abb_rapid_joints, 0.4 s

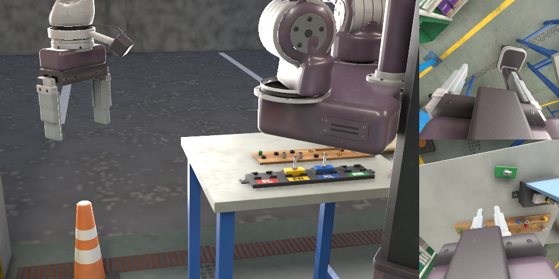R joints 50 66 3 86 1 25 -7, 356 -532 98, 1 1 -100, -69 -73 -1, 24. L joints 43 16 17 108 0 39 -43, 324 431 320, 0 0 -100, 0 -100 0, 94. Torso joints 904. Base. Camera -262 970 562, 50 -80 -33, -85 -53 1
T_ROB_R: MoveAbsJ [49.6,66.5,3.0,85.7,1.4,24.8,-7.5], vmax, fine, tool0;
T_ROB_R: g_MoveTo 24.0;
T_ROB_L: MoveAbsJ [42.9,16.2,17.3,107.6,0.0,39.0,-42.9], vmax, fine, tool0;
T_ROB_L: g_MoveTo 94.0;
Set_torso [903.8];
Set_base [0.0,0.0,0.0];

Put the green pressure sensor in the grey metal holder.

T_ROB_R: MoveAbsJ [53.3,80.8,-4.1,62.1,0.7,40.9,-10.9], vmax, fine, tool0;
T_ROB_L: MoveAbsJ [42.9,16.2,17.3,107.6,0.0,38.9,-42.9], vmax, fine, tool0;
Set_base [-0.1,0.1,0.0];
